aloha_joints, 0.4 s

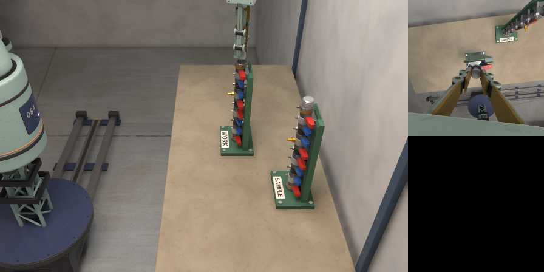R joints 0 39 87 0 54 -165, 878 0 388, 0 0 -100, -25 -97 0, 30. Torso joints 159. Base. Camera 777 -1170 977, -1 78 -63, 100 1 -1
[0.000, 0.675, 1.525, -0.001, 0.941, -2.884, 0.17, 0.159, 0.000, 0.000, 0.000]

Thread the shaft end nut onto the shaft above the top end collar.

[-0.001, 0.682, 1.530, -0.002, 0.928, -2.883, 0.12, 0.159, 0.000, 0.000, 0.000]
